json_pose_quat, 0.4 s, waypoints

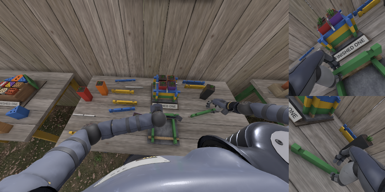R 316 -583 57, 0 0 -100, 100 1 0, 27, tips 15 26 124, 24 68 125, 6 68 125, -10 40 66, -21 39 59. L 367 -183 89, 3 -5 -100, -95 32 -5, 9, tips 15 -34 124, 23 -58 125, 7 -58 125, -10 -43 56, -22 -42 51. Base. Camera 120 -19 701, 56 -15 -82, -26 -97 0
{"right": {"position": [0.316, -0.583, 0.057], "rotation": [0.002, -0.705, -0.709, -0.001], "gripper": 0.027, "thumb": [0.015, 0.026, 0.124], "index": [0.024, 0.068, 0.125], "middle": [0.006, 0.068, 0.125], "ring": [-0.010, 0.040, 0.066], "little": [-0.021, 0.039, 0.059]}, "left": {"position": [0.367, -0.183, 0.089], "rotation": [0.002, 0.582, -0.813, 0.030], "gripper": 0.009, "thumb": [0.015, -0.034, 0.124], "index": [0.023, -0.058, 0.125], "middle": [0.007, -0.058, 0.125], "ring": [-0.010, -0.043, 0.056], "little": [-0.022, -0.042, 0.051]}, "base": [0.000, 0.000, 0.000]}

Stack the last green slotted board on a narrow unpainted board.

{"right": {"position": [0.316, -0.582, 0.042], "rotation": [0.000, -0.708, -0.706, 0.003], "gripper": 0.019, "thumb": [0.015, 0.030, 0.124], "index": [0.024, 0.063, 0.125], "middle": [0.006, 0.063, 0.125], "ring": [-0.010, 0.040, 0.065]}, "left": {"position": [0.369, -0.183, 0.086], "rotation": [0.005, 0.579, -0.815, 0.026], "gripper": 0.000, "thumb": [0.017, -0.049, 0.118], "index": [0.022, -0.049, 0.122], "middle": [0.006, -0.050, 0.122], "ring": [-0.011, -0.043, 0.055], "little": [-0.021, -0.041, 0.051]}}
